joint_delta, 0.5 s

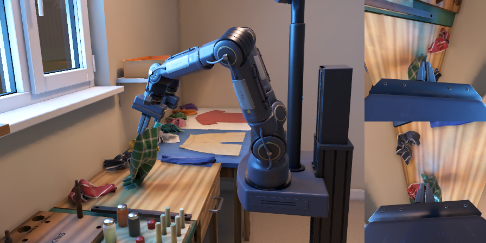R joints -47 31 -18 90 -25 52 -50, 513 -20 1026, 39 0 -92, -92 -2 -39, 3. L joints 5 16 25 100 -39 53 -55, 511 170 1030, 40 -3 -91, 92 2 40, 2. Torso joints 467. Base. Camera 41 1355 1353, 25 -94 -23, -97 -25 -4

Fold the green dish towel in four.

R403403458525422520561503 L462409520506477519533503 B500500500
